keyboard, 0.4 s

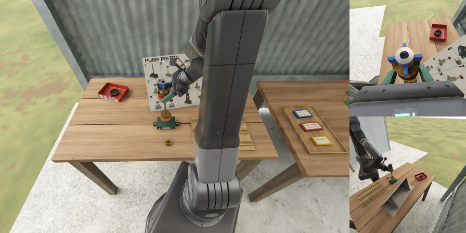R -47 498 525, -71 71 -2, -3 0 100, 56. Base. Head 26 51. Camera 1544, 0 78 63, 100 0 0

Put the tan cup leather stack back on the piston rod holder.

> f7 x10
